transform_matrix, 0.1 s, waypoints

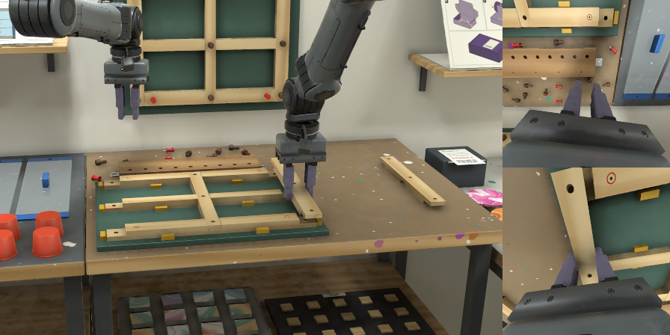R 71 -275 41, 5 -1 -100, 10 99 0, 33. L 394 25 142, -1 0 -100, 29 96 0, 22. Base. Camera -1293 260 608, 90 -28 -33, -30 -95 2
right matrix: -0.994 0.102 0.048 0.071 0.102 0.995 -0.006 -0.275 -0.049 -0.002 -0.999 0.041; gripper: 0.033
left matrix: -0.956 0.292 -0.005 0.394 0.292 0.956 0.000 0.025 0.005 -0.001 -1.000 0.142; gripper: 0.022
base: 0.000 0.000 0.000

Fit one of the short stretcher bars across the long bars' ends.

right matrix: -0.994 0.101 0.047 0.068 0.101 0.995 -0.006 -0.274 -0.048 -0.001 -0.999 0.035; gripper: 0.000
left matrix: -0.956 0.292 -0.005 0.394 0.292 0.956 0.000 0.024 0.005 -0.002 -1.000 0.143
